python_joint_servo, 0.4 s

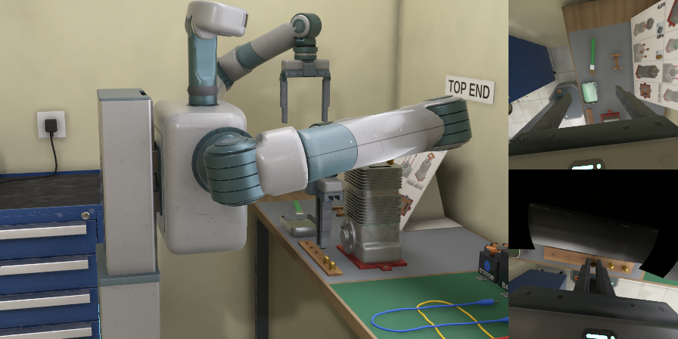R joints 100 1 -98 123 -86 77 -61, 361 89 908, 1 1 -100, 3 -100 -1, 13. L joints 131 72 -96 115 117 -114 -43, 421 434 1164, 0 0 -100, 100 -2 0, 108. Torso joints 651. Base. Camera -190 -1444 1428, 23 95 -21, 97 -24 0
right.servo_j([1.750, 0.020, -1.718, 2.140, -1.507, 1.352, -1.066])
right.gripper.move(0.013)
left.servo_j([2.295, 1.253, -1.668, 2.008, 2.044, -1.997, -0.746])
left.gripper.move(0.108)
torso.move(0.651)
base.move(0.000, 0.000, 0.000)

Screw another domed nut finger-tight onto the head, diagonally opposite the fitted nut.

right.servo_j([1.892, 0.051, -1.485, 2.055, -1.245, 1.512, -1.572])
right.gripper.move(0.000)
left.servo_j([2.294, 1.254, -1.668, 2.008, 2.043, -1.996, -0.747])
